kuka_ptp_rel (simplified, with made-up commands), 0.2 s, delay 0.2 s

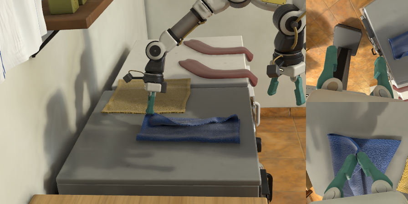R joints 59 70 29 64 -9 42 -13, 508 -513 913, 35 14 -93, -46 -84 -30, 2. L joints -34 24 2 102 -1 54 37, 397 -66 1069, 0 0 -100, 0 -100 0, 72. Torso joints 739. Camera 1242 566 1566, -51 -74 -43, -79 60 -9

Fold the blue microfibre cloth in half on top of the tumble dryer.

R: PTP_REL {A1 1.58, A2 2.89, A3 0.47, A4 -3.94, A5 0.65, A6 1.49, A7 -3.01}
R: GRIP(0.2)
L: PTP_REL {A1 0.09, A2 -0.02, A3 0.00, A4 0.06, A5 0.04, A6 -0.05, A7 -0.13}
